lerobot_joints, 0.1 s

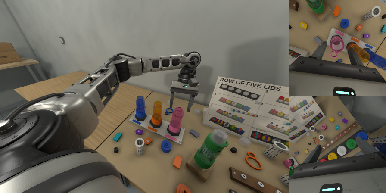R joints 128 73 -103 111 -94 87 47, 461 -359 1109, 49 -9 -87, -17 -99 0, 110. L joints 95 38 -89 80 -73 100 -111, 474 192 983, -23 -11 -97, -43 90 0, 69. Torso joints 384. Base. Head 44 33. Camera 103 62 1277, 60 58 -55, 70 -71 0
{"right_j1.pos": 127.5, "right_j2.pos": 73.2, "right_j3.pos": -103.3, "right_j4.pos": 111.5, "right_j5.pos": -94.0, "right_j6.pos": 86.9, "right_j7.pos": 46.7, "right_grip.pos": 100, "left_j1.pos": 94.9, "left_j2.pos": 38.4, "left_j3.pos": -88.8, "left_j4.pos": 79.9, "left_j5.pos": -72.8, "left_j6.pos": 100.4, "left_j7.pos": -111.4, "left_grip.pos": 62, "t1.pos": 384.5, "forward.pos": 0.0, "left.pos": 0.0, "turn_left.pos": 0.0, "pan.pos": 44.4, "tilt.pos": 33.4}

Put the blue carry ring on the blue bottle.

{"right_j1.pos": 127.5, "right_j2.pos": 73.1, "right_j3.pos": -103.3, "right_j4.pos": 111.4, "right_j5.pos": -94.0, "right_j6.pos": 86.9, "right_j7.pos": 46.7, "right_grip.pos": 100, "left_j1.pos": 98.1, "left_j2.pos": 34.2, "left_j3.pos": -87.5, "left_j4.pos": 71.1, "left_j5.pos": -71.0, "left_j6.pos": 102.2, "left_j7.pos": -102.3, "left_grip.pos": 68, "t1.pos": 384.4, "forward.pos": 0.0, "left.pos": 0.0, "turn_left.pos": 0.0, "pan.pos": 44.4, "tilt.pos": 33.4}
